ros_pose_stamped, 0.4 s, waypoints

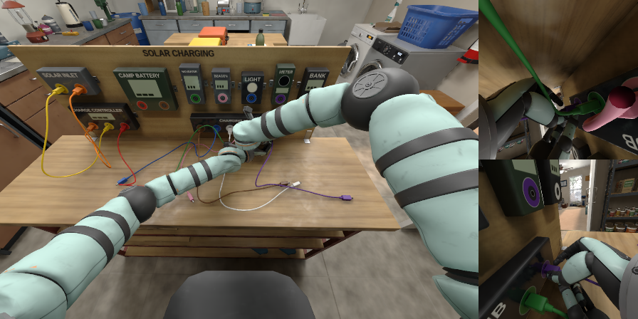R 639 -126 98, 78 -3 -62, -3 -100 1, 7, tips 13 26 104, 13 54 106, 6 38 53. L 622 -118 81, 70 -57 43, 1 62 79, 7, tips 12 -26 104, 13 -53 105, 6 -37 59. Base. Head 0 42. Camera 143 -1 504, 64 0 -76, 0 -100 0
right_pose: {position: {x: 0.6385, y: -0.1255, z: 0.0976}, orientation: {x: 0.900, y: -0.013, z: 0.436, w: 0.011}}
right_gripper: {position: 0.0072}
right_thumb: {thumb_x: 0.0133, thumb_y: 0.0261, thumb_z: 0.1042}
right_index: {index_x: 0.0127, index_y: 0.0542, index_z: 0.1056}
right_middle: {middle_x: 0.0056, middle_y: 0.0377, middle_z: 0.0529}
left_pose: {position: {x: 0.6224, y: -0.1184, z: 0.0815}, orientation: {x: 0.407, y: 0.345, z: 0.162, w: 0.830}}
left_gripper: {position: 0.0066}
left_thumb: {thumb_x: 0.0119, thumb_y: -0.0257, thumb_z: 0.1040}
left_index: {index_x: 0.0128, index_y: -0.0532, index_z: 0.1050}
left_middle: {middle_x: 0.0056, middle_y: -0.0366, middle_z: 0.0590}
base: {forward: 0.0000, left: 0.0000, turn_left: 0.000}
head: {pan: 0.001, tilt: 0.741}

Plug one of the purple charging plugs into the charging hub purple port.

right_pose: {position: {x: 0.5885, y: -0.1256, z: 0.1576}, orientation: {x: 0.900, y: -0.013, z: 0.436, w: 0.012}}
right_gripper: {position: 0.0138}
right_thumb: {thumb_x: 0.0133, thumb_y: 0.0202, thumb_z: 0.1042}
right_index: {index_x: 0.0127, index_y: 0.0571, index_z: 0.1055}
right_middle: {middle_x: 0.0055, middle_y: 0.0365, middle_z: 0.0603}
left_pose: {position: {x: 0.5723, y: -0.0585, z: 0.0915}, orientation: {x: 0.409, y: 0.343, z: 0.162, w: 0.830}}
left_gripper: {position: 0.0143}
left_thumb: {thumb_x: 0.0137, thumb_y: -0.0198, thumb_z: 0.1041}
left_index: {index_x: 0.0127, index_y: -0.0561, index_z: 0.1057}
left_middle: {middle_x: 0.0056, middle_y: -0.0365, middle_z: 0.0617}
base: {forward: -0.0004, left: -0.0003, turn_left: -0.001}
